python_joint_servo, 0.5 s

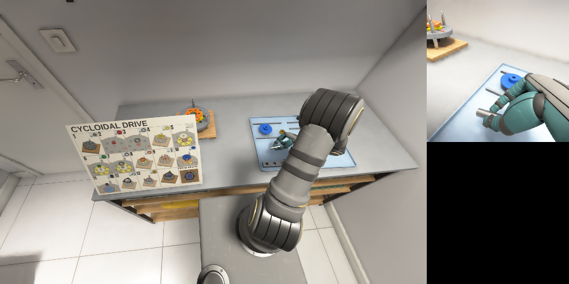R joints 27 36 -29 116 75 70 -95, 371 -164 62, -5 59 -81, 100 3 -4, 1, tips 13 30 105, 13 50 106, 5 37 57. Torso joints 532. Base. Head -6 57. Camera 10 151 691, 55 -6 -83, -10 -99 0
arm.servo_j([0.470, 0.626, -0.510, 2.031, 1.304, 1.217, -1.653])
arm.gripper.move(0.001)
arm.move_thumb(0.013, 0.030, 0.105)
arm.move_index(0.013, 0.050, 0.106)
arm.move_middle(0.005, 0.037, 0.057)
torso.move(0.532)
base.move(0.000, 0.000, 0.000)
head.move(-0.103, 0.987)

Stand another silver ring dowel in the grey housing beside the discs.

arm.servo_j([0.288, 0.509, -0.563, 2.034, 1.293, 0.827, -1.577])
arm.gripper.move(0.000)
arm.move_thumb(0.015, 0.039, 0.102)
arm.move_index(0.015, 0.041, 0.103)
arm.move_middle(0.005, 0.037, 0.055)
